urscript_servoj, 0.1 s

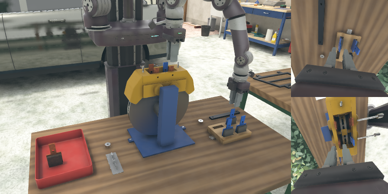R joints -34 20 29 89 -1 41 -56, 398 40 1094, 1 0 -100, -100 -1 -1, 22. L joints 26 60 34 64 0 22 -115, 447 378 845, 1 0 -100, 100 1 1, 24. Torso joints 850. Base. Camera 1196 -398 1377, -82 33 -46, 37 93 1
servoj([-0.5997, 0.3558, 0.5121, 1.5523, -0.0131, 0.7089, -0.9731]) # right
rq_move(196) # right
servoj([0.4543, 1.0421, 0.6011, 1.1112, -0.0012, 0.3785, -2.0124]) # left
rq_move(190) # left
set_torso([0.850])
set_base([0.000, 0.000, 0.0000])

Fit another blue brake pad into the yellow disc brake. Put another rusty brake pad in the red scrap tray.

servoj([-0.5986, 0.3689, 0.5210, 1.5493, -0.0048, 0.6886, -0.9799]) # right
servoj([0.4549, 1.0425, 0.6009, 1.1109, 0.0001, 0.3790, -2.0139]) # left
